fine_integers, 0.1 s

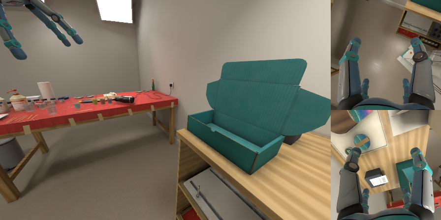R 327 -564 256, 11 13 -99, 61 78 17, 126, tips 0 -73 123, 72 0 123, 0 72 123, -72 0 123. L 487 235 348, 30 -23 -93, -5 -97 22, 126, tips 0 73 123, 73 0 123, 0 -73 123, -73 0 123. Base. Camera 168 -9 300, 93 -9 -35, -10 -100 0
32652,-56398,25590,10000,28984,2428,12610,0,-7262,12319,7244,0,12325,0,7240,12327,-7239,0,12327,48657,23534,34766,28792,-229,4440,12610,0,7278,12310,7297,0,12303,0,-7275,12310,-7278,0,12309,0,0,0

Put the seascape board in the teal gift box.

29958,-60516,21699,11858,28598,1753,12610,0,-7253,12323,7235,0,12329,0,7235,12329,-7235,0,12329,48685,23527,34772,28801,-233,4459,12610,0,7273,12312,7279,0,12308,0,-7277,12309,-7280,0,12308,-1,0,-1
